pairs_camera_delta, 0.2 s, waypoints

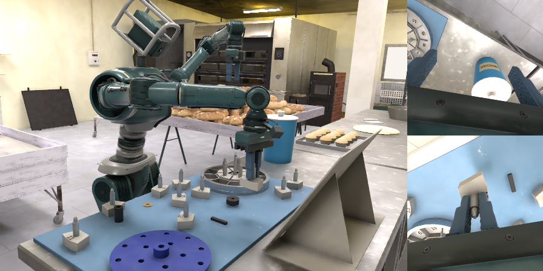R 134 104 927, -3 98 21, -73 12 -67, 13. L 128 -251 1474, -3 98 21, 36 -18 91, 110. Base. Camera 436, 3 -98 -21

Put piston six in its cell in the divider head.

R: position x=+10 y=-15 z=+36 rotation rx=+0.6 ry=-18.2 rz=-3.9 grip=-13 | L: position x=+0 y=+0 z=+0 | base forward=+0 left=+0 turn_left=+0.0
